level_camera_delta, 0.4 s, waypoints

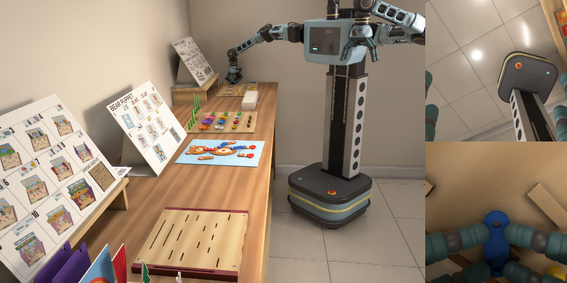R 122 556 2548, 0 100 0, -83 0 -56, 10, tips 19 -13 109, 19 14 109, -19 14 109, -19 -13 109. L 608 257 1520, 0 100 0, -77 0 64, 112, tips 19 66 131, 19 -66 131, -19 -66 131, -19 66 131. Base. Camera 1343, -3 37 93, 100 7 0

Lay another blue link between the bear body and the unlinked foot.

R500485500500500500490t500502499i500495497m500497499r500503499 L500500500500501500500 B499500500
